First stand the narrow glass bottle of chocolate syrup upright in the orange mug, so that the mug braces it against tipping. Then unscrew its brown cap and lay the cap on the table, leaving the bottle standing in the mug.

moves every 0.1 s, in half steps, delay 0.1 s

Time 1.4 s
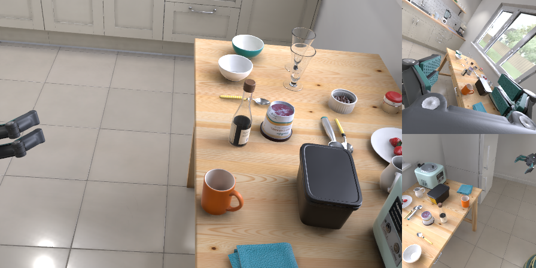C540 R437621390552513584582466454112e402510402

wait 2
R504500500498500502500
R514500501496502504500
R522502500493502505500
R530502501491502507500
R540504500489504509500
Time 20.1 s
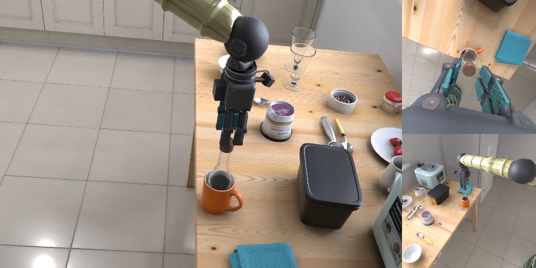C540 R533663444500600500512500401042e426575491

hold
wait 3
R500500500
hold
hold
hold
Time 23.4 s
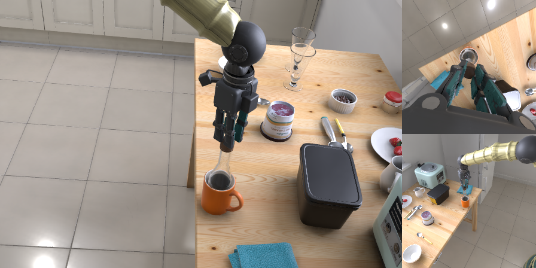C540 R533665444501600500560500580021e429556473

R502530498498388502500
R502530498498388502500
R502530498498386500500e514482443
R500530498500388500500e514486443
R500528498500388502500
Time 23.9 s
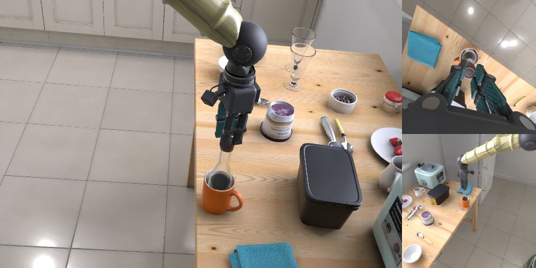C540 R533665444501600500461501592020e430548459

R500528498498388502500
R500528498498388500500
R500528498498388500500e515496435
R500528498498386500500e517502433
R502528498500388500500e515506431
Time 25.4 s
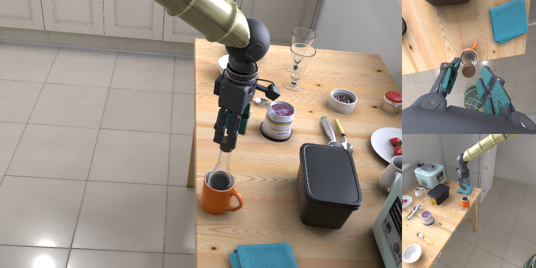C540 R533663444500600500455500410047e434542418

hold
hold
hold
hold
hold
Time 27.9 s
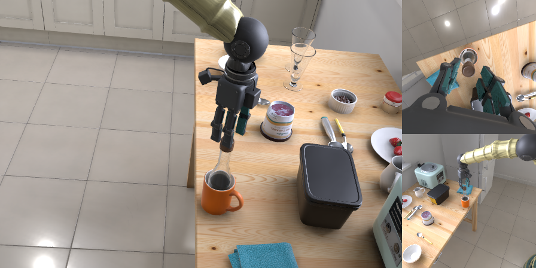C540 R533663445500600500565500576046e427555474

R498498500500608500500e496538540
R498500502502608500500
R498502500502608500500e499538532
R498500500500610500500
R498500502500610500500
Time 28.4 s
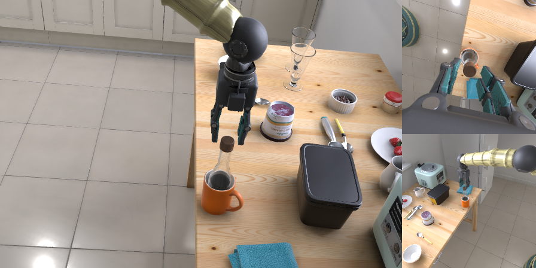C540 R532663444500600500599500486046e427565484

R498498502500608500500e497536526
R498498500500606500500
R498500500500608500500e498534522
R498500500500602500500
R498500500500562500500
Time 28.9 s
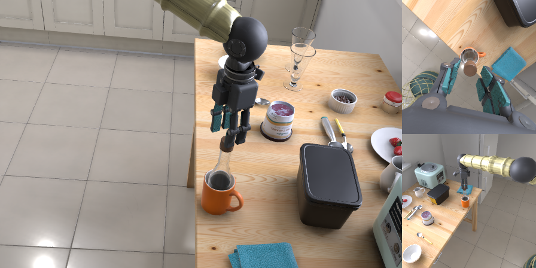C540 R532663445500600500539500408046e426574491

R498498500500522500500
R498498500
hold
R500498502500500500474
hold
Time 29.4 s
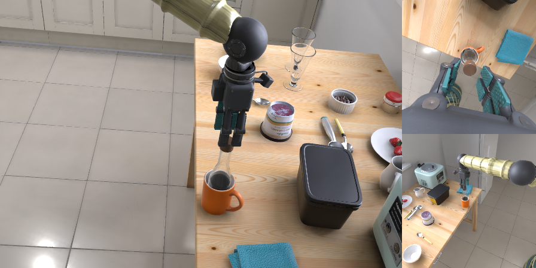C540 R532663445500600500512500401046e426576492

R498498500
hold
R498500500
R500504500
R502506500
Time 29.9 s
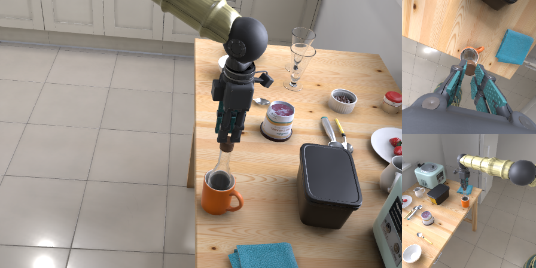C540 R532663445500600500512500401021e426576492

R502508500
R500510500e502512502
R498518500e502516504
R498524500e504514502
R500534500e504518502
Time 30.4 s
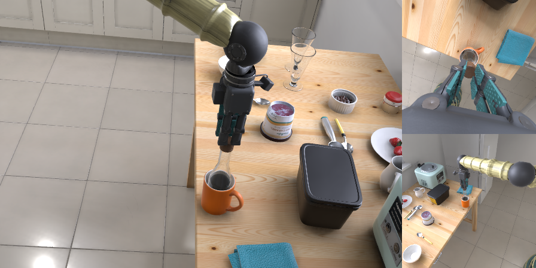C540 R533665445500600500512500401020e427578492

R500544500
R500546500
hold
hold
R500552500
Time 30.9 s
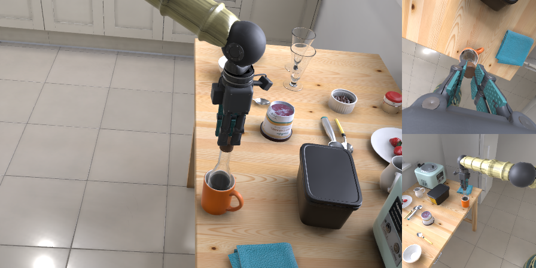C540 R533665445501600499512499401021e427578492

R500556500502498502500
R500560500502492502500
R500560498500486504500
R500560498500470504500
R500560498500454504500
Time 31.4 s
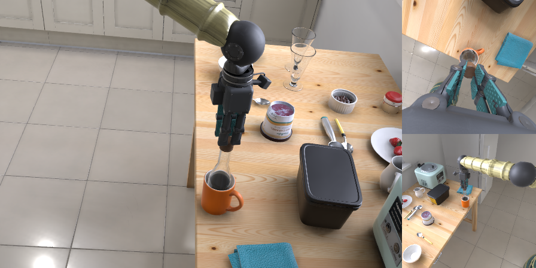C540 R532665445501600499520499402021e427578492

R500560498500436504500e509510493
R502560498500424504500e509508491
R502560498500418504500e512502485
R502560498502418504500e512500483
R502562498502448504500e511508489
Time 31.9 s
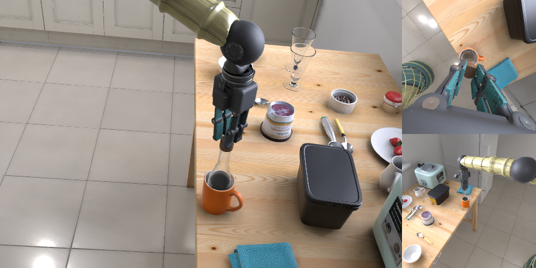C540 R532665445502600499574498433022e427574489

R502562498500480504500
hold
hold
R502558498502466504500
R502554498500428504500
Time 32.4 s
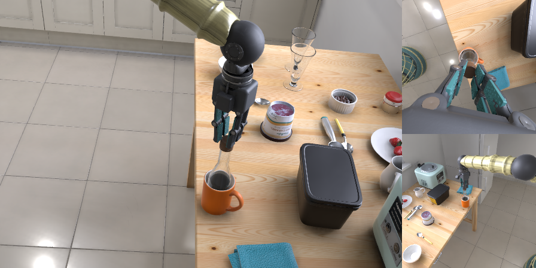C540 R532665445502600499585498448022e427572488

R502552498500406504500e510492479
R502550500500396504500e511490475
R502548500500390504500e511484469
R502544500500388504500e512480465
R502542500500388502500e512478463
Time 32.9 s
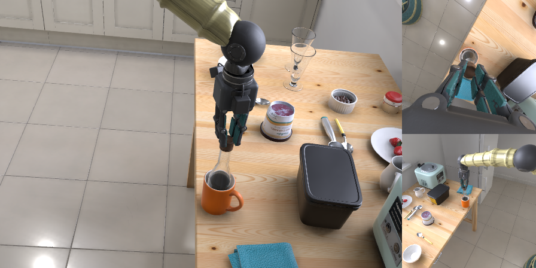C540 R532665444501600500594499535021e428564482

R502540502500386502500e510476461
R500538502498386502500e512476457
R500538502500386502500e513476453
R500536502500386502500e513478449
R500536500500386502500e514480445
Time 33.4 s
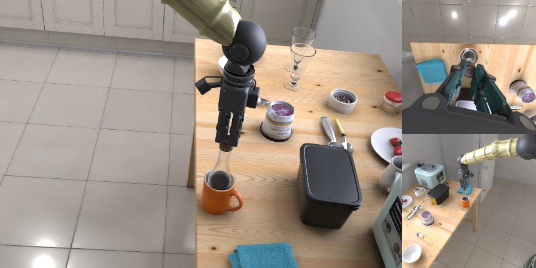C540 R533665444501600500516500599021e429554471

R500536500500386502500e514482443
R500536500500386502500
R498536500498386502500
R498536500500386502500
R500536500500386502500e517492433
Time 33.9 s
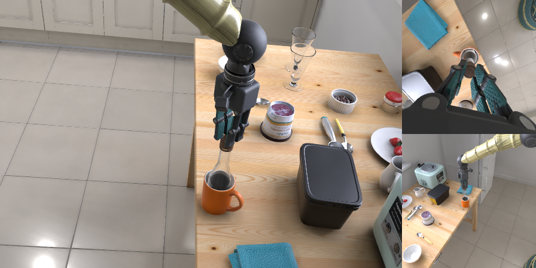C540 R533665445501600499423501563021e430546456

R500536498500386500500e517496435
R500536498500386500500
R500536498500388502500
R500536498500386502500
R500536498500386500500e517510431
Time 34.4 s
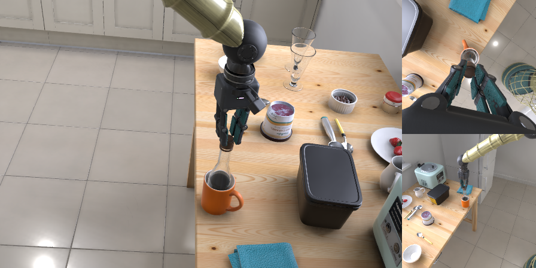C540 R532665445500600500407500464021e433542437

R500530498500396500500
R500520498500412500500
R502506498500446500500
R502490496500480500525
R500486500
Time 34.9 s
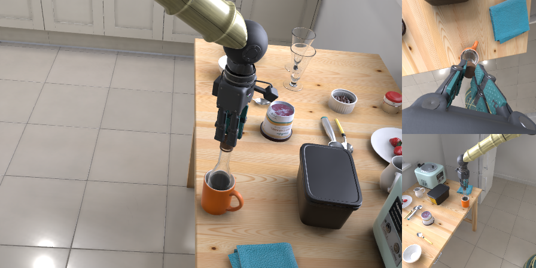C540 R533665444500600500455500411020e434542422

hold
hold
hold
hold
hold
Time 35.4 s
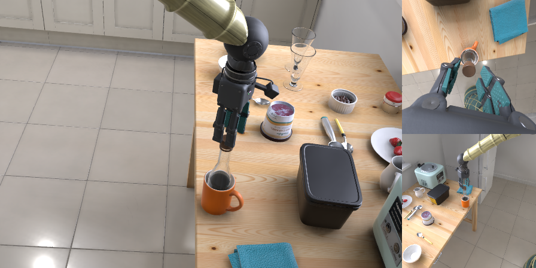C540 R533663444500600500455500411046e433541422

hold
hold
R498498502
hold
R498504502
R496514502
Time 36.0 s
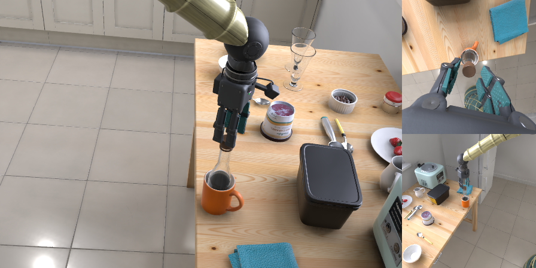C540 R533663445500600500455500411046e433541422

R496522502
R496524504
R496520504
R498510502
R498502500
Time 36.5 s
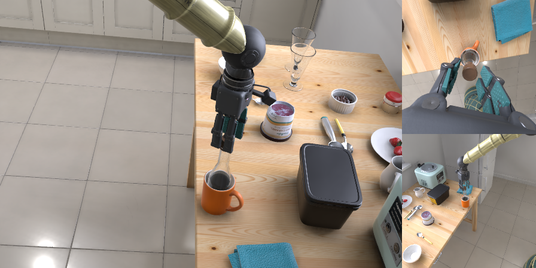C540 R532668445500600500455500411046e435543422

hold
R498498500500500500460
R498498500500500500460
R498498500500500500460
R498500502
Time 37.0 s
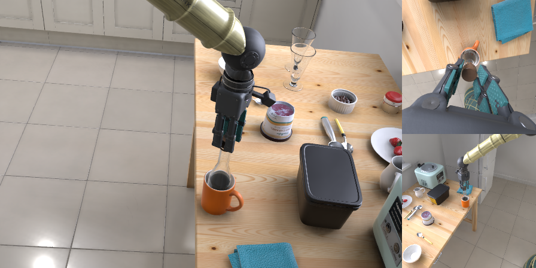C540 R532668445500600500455500411030e435543422

R498496502
R498488502
R498476500
R498462500
R498456502
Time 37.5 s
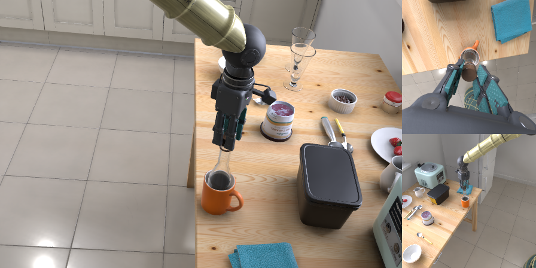C540 R532666445500600500455500411030e434542422

R498460502
R498472502
hold
hold
hold
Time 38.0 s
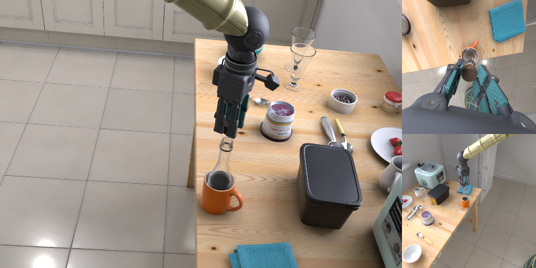C540 R532658445500600500455500411030e431538421

R500498500
R499494506
R502490516
R506486537e499504528
R512488562e503512547
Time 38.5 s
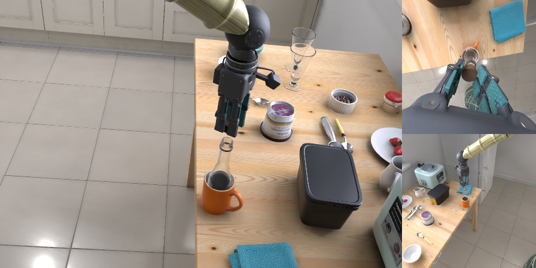C540 R532657446500600500455500411030e432538422

R516492584
R522498597
R522510599
R520526595
R518544582
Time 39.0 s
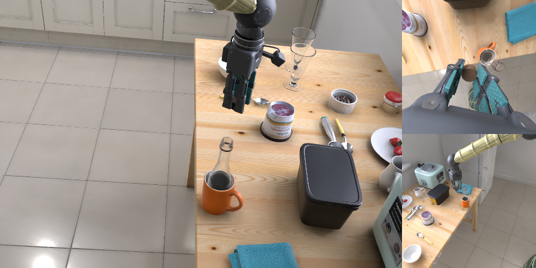C540 R538657468499600499455499411030e435546437

R514566564
R509584545
R506596525e521560528
R503602510e520558520
R500604502e521558512
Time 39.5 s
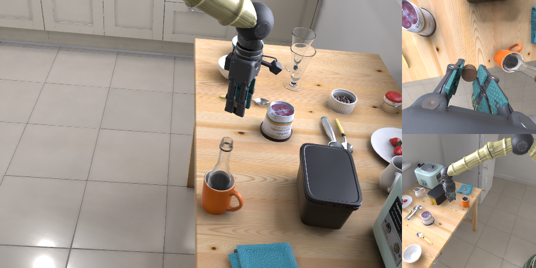C540 R542676484499600499455499411030e441562449

R498604500e521562510
R500602498e519564506
R498602498e517566508
R500598500e513566509
R498590500
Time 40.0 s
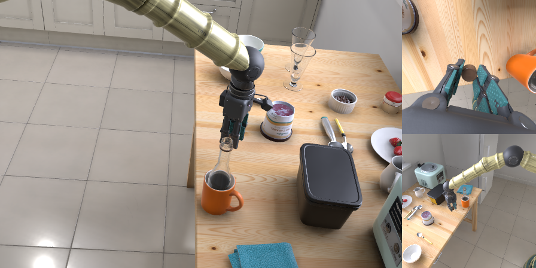C540 R542704484499600500455499411030e447580452

R498572500
R498550500
R498526500
R498510500
hold
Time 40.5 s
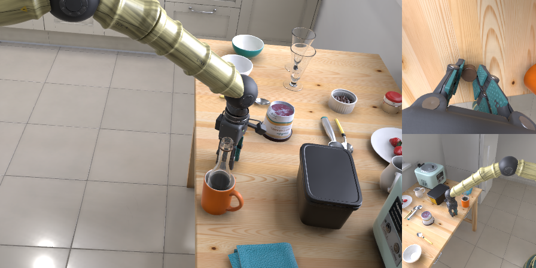C540 R542722484499600500455500411030e449593454

hold
R500502500
R500504500
hold
hold
R498504500500500500525
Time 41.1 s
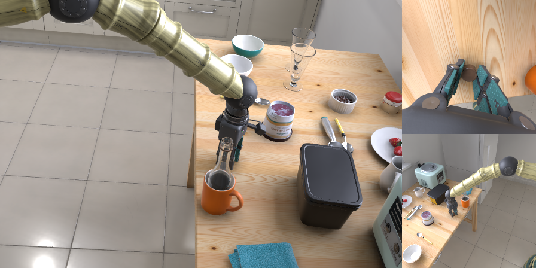C540 R542722484500600500455500411030e449593453

hold
hold
hold
R498488502500500498500
R498472502501500494500
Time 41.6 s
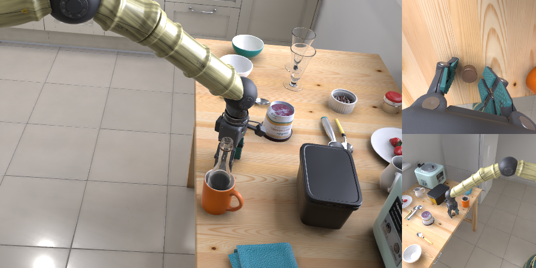C540 R541723484500600500455500411055e449593453

R498450502503500488500
R490426503506500481500
R481412506509500473540
R473412509509500469540
R467420513509500469540e451386505
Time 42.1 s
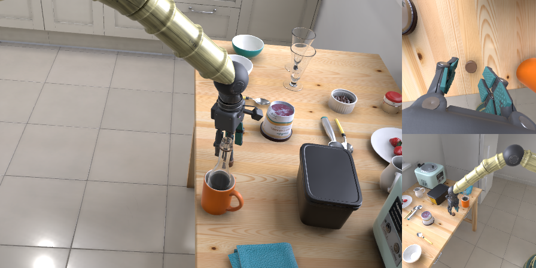C540 R540708485514599504456510411057e445573451

R467428511509500469536e448400513
R471442509507500475500
R477458506504500482500
R488478503503500490500
hold
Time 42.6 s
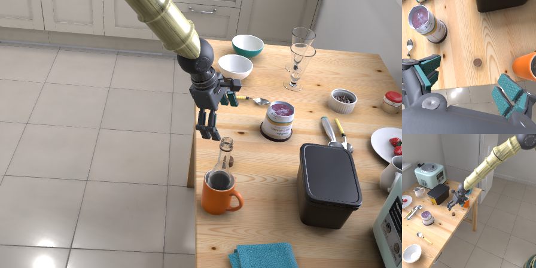C540 R532691487539591511461528412112e433549453

hold
R500500502
hold
hold
hold
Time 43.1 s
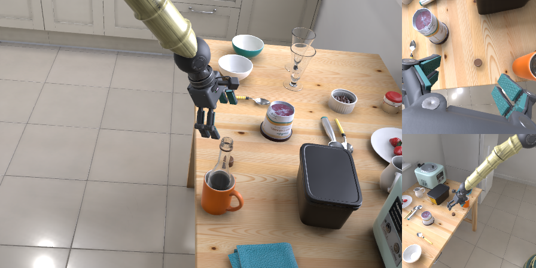C540 R532690487540591512461529412112e432548453

hold
hold
hold
hold
hold
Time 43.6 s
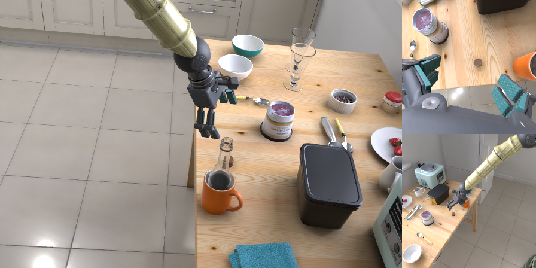C540 R532690487540591512461529412112e432548453

hold
hold
hold
hold
hold
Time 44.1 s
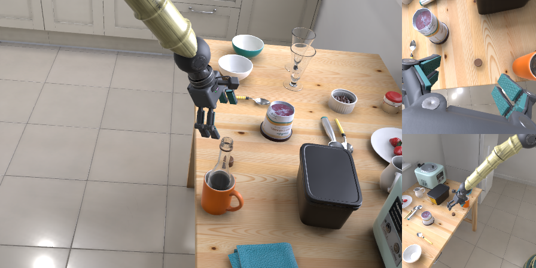C540 R532690487540591512461529412111e432548453

done
